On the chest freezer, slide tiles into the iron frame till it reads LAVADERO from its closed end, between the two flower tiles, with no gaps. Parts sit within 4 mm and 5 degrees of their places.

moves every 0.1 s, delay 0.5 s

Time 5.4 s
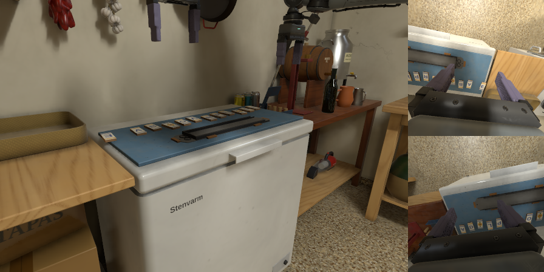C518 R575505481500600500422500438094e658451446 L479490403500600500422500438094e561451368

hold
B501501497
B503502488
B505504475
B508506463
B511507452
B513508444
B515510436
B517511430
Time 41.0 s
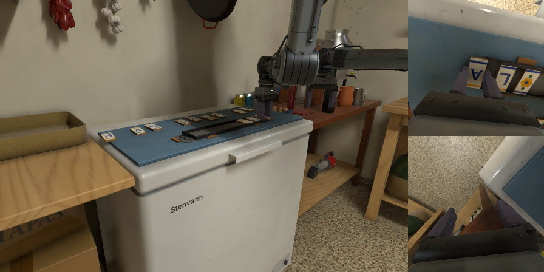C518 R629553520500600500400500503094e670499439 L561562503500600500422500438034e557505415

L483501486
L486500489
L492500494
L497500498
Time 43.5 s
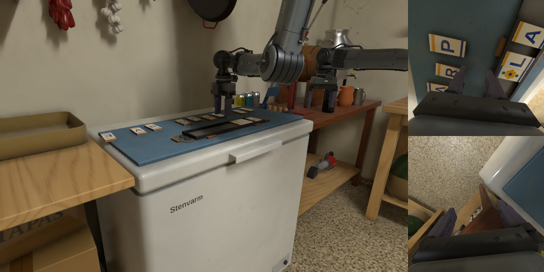C518 R628553520500600500400500503094e670499439 L514557496500600500572500431045e547504419

L470501502500457500500e494494520
L476503502500465500500
L483506501500475501500
L492505501500487501500
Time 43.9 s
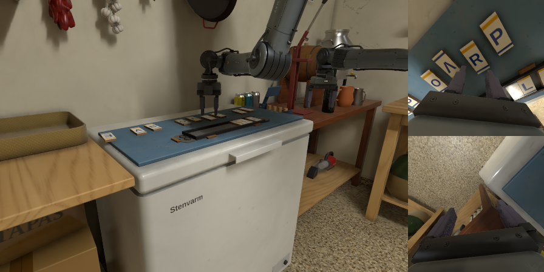C518 R628553520500600500400500503094e670499439 L500556497500600500600500493045e542502428

L498501500
hold
hold
L500505500
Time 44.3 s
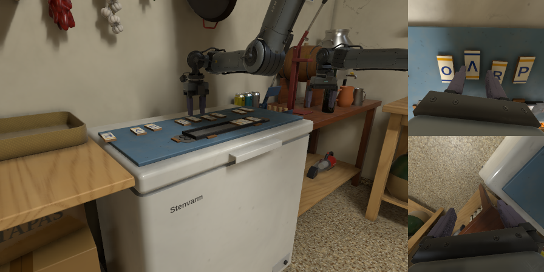C518 R628553520500600500400500503094e670499439 L488557498501600500585499553045e540499437

L500510500
L501510500
L500507500500500500485
L500504500
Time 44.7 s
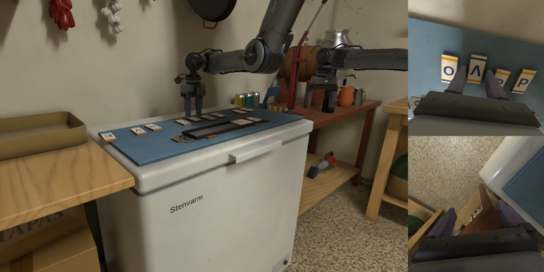C518 R628553520500600500400500503094e670499439 L485558498500600500578500563045e540499440

hold
hold
hold
hold
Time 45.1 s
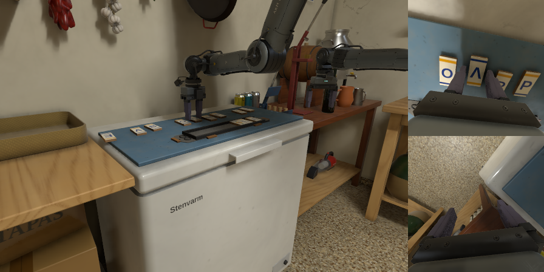C518 R629553520500600500400500503094e670499439 L485561498500600500578500562045e543499442

L499499500
L499490500500500500496
L501482500500502500500
L510485501500512500500
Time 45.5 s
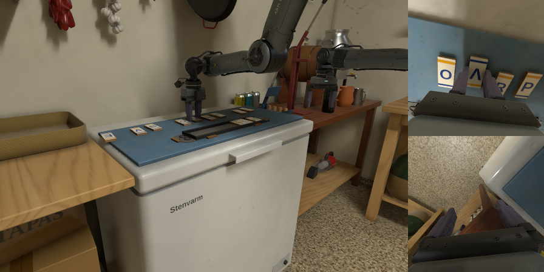C518 R628553520500600500400500503094e670499439 L486562498500600500578500562034e544498443

L520493502500523500500
L530498502500533499500
L536500503500541499500
L538500503500545500500
L538500503500545500500
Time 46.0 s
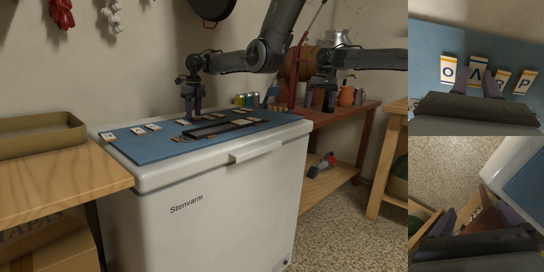C518 R628553520500600500400500503094e670499439 L485558498500600500579500561034e540499440

L537500503500544500500e517505480
L537500503500544499500
L538500503500544499500
L538500503500544500500
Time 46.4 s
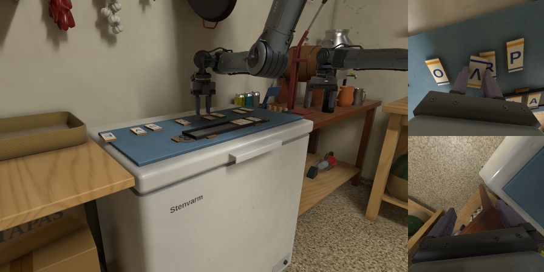C518 R628553520500600500400500503094e670499439 L497556499500600500598500518034e542501431

L537500503500544500500
L537500503500544499500
L537500504500544499500
L537500503500544499500
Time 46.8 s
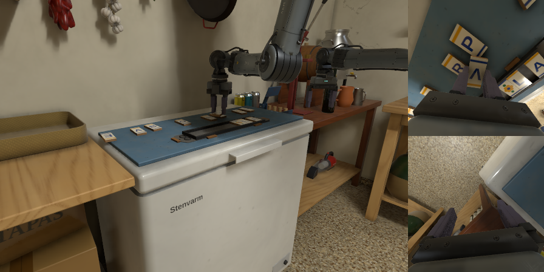C518 R628553520500600500400500503094e670499439 L514556500500600500587500450034e549504422

L538500503500544499500
L538500503500544500500
L537500504501544500500
L535501503500543499500
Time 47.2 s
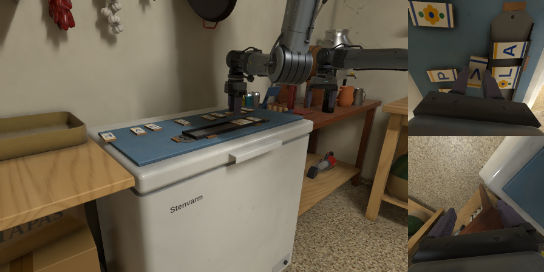C518 R628553520500600500400500503094e670499439 L531556501500600500536500407034e553504416

L529506502500535499500
L521510502500525500500
L510507501500513500500
L502502501
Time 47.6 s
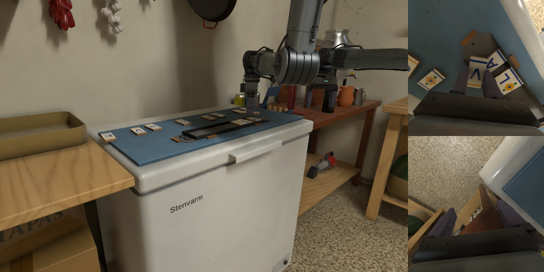C518 R628553520500600500400500503094e670499439 L548556503500600500468499405034e556504414

hold
hold
L500502500
L500505500
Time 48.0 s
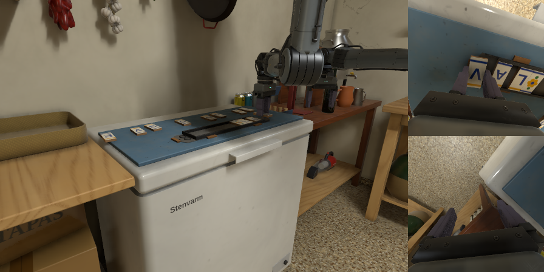C518 R629553520500600500400500503094e670499439 L561559503500600500424500435034e558505413

L499506499
L498505499500500500511
L495503496
L492501493
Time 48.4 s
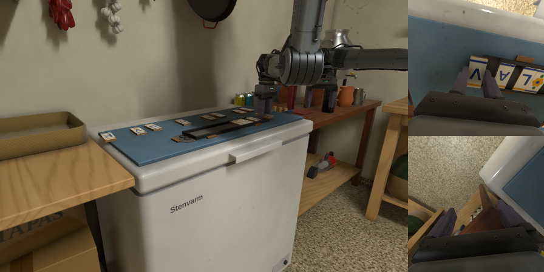C518 R628553520500600500400500503094e670499439 L562560504500600500422500438034e559505413

L487501490
L484501487
L482500485
L481500484
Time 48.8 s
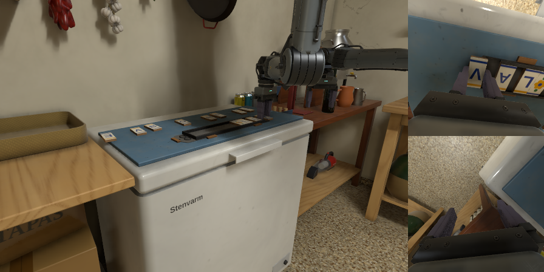C518 R628553520500600500400500503094e670499439 L561562503500600500422500438034e559505413

L482500485
L485500489
L492500494
L498500498
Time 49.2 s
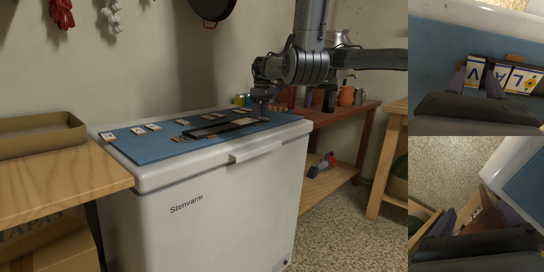C518 R628553520500600500400500503094e670499439 L555562499500600500422500438045e560504409

hold
hold
L500491500
L499482500
